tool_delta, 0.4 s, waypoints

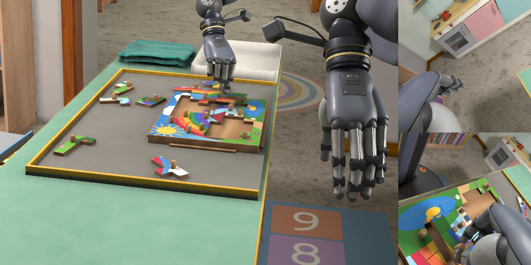R 90 519 1658, 1 100 1, 32 0 -95, 1, tips 15 35 125, 16 59 126, 7 44 70, -10 40 62, -21 39 57. L 200 364 807, 0 100 0, -2 0 100, 96, tips 15 12 123, 21 -106 124, 4 -106 125, -13 -107 122, -28 -104 102. Base. Camera 595, 2 37 93, 100 -5 0

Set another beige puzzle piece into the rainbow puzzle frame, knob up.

R501500505498500499499t501503499i501497499m500500500r500500501l500500500 L500500500
